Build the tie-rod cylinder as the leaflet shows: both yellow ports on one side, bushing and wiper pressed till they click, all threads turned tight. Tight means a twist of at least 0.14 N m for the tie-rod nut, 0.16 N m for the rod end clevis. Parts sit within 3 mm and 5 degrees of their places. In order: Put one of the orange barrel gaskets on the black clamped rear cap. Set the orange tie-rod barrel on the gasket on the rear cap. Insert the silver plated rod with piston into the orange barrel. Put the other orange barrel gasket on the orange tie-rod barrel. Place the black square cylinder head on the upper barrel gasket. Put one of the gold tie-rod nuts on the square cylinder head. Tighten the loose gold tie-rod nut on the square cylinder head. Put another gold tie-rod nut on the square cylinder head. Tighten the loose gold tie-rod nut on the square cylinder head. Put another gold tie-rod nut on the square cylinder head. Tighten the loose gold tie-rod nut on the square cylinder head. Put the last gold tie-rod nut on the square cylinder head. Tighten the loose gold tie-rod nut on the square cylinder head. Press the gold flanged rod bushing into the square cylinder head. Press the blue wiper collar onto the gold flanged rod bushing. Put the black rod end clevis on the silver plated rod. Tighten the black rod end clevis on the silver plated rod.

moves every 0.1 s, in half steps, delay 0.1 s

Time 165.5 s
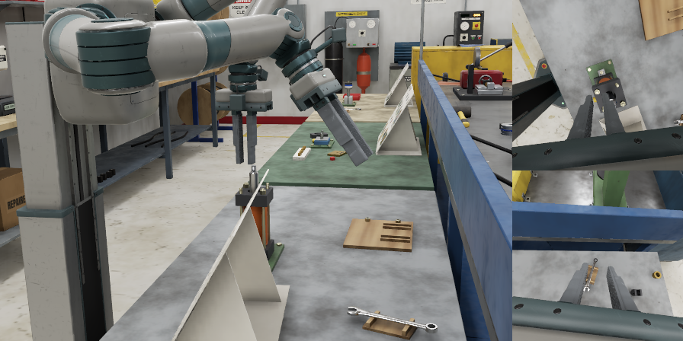C513 R550562519554582480464500407038e453511474 L495582617500600500593499463019e524455670

L584484556502446501500e530536621
L606510570500418500500e534562632
L616524576500398500503
L616538579500386500500e522572619
L616544579500382500500e514572610
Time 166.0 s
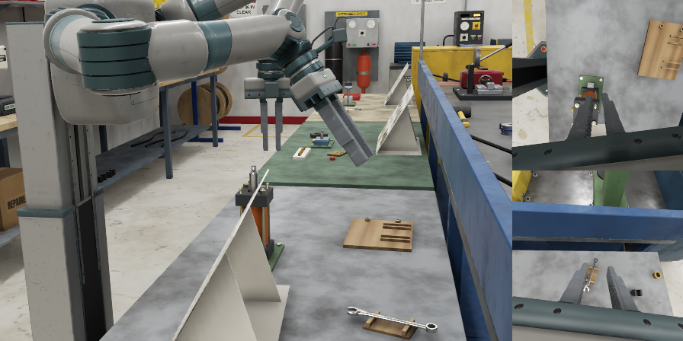C513 R550562519554582480464500407038e453512474 L514579628499600500599501510023e530463697

L616552576501380498500e513588598
L616556576501380498503e508588589
L615562575501380498500e504584575
L612564575501380498500e501588567
L610568574501380498500
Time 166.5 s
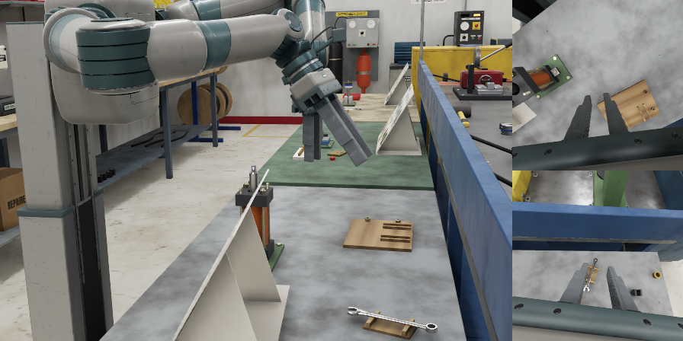C513 R550562519554582480464500407038e452511474 L540591645499600500551501586025e532481719

L607570571501380498500
L607576569501380498500
L603580565500382497500e506558502
L594582560500394497500
L582582552500412497500
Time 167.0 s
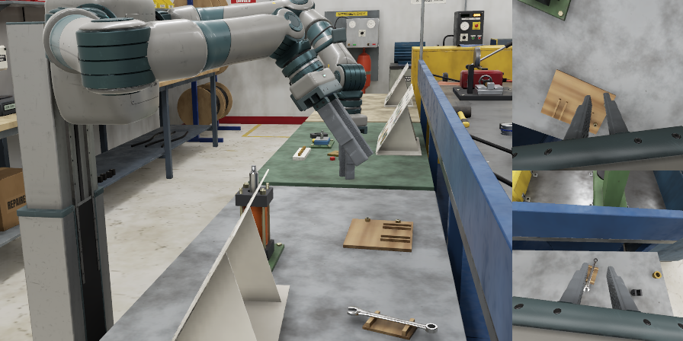C513 R550562519554582480464500407038e453512474 L565607661498600500461499592025e532497727

L562580538500440497500
L543574527500464497500
L524562512500484497500
L510548503
L503530500
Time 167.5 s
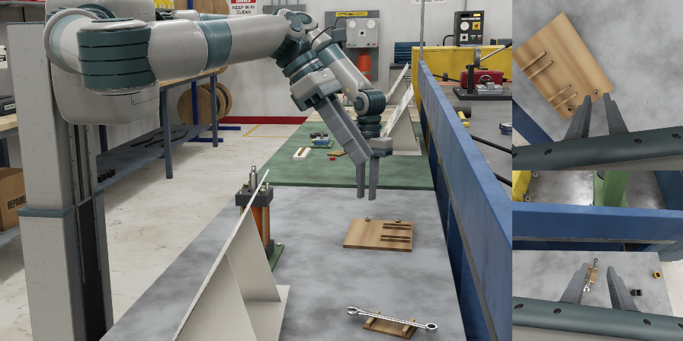C513 R550562519554582480464500407038e453512474 L578625670498600499424499565025e534509725

L498512499500500497500
hold
L499498502
L499498502
hold
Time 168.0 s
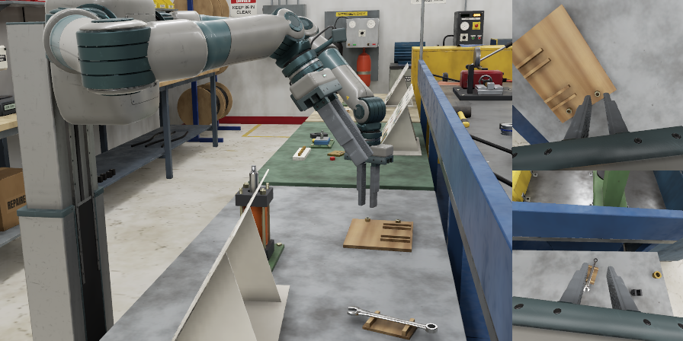C513 R550562519554582480464500407038e453512474 L579629670500600499423500564025e534512724

hold
L498498499
hold
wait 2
L497518500
L499538502e499546492
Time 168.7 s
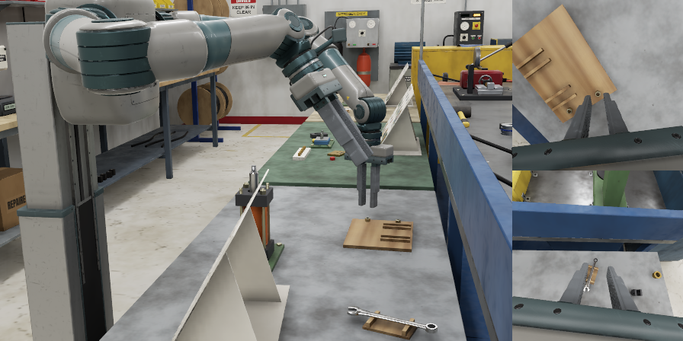C513 R550562519554582480464500407038e453512474 L579629669500600499423500564025e534512724

L499550502e498556490
L497546503e498548490
L497534503501500498500e499532489
L497524500
hold
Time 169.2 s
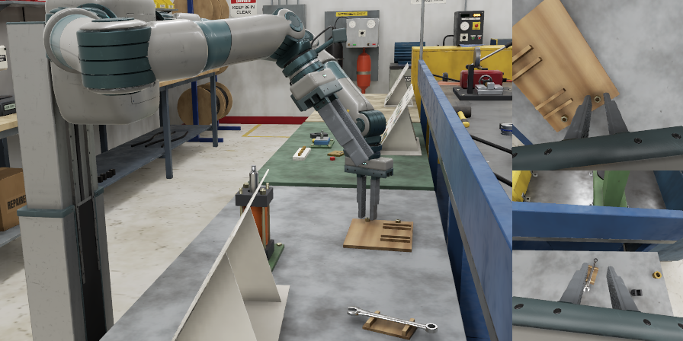C513 R550562519554582480464500407038e453511474 L579639670500600500423500564025e534520722

hold
L499500502
L497500503500500500475
hold
hold
hold
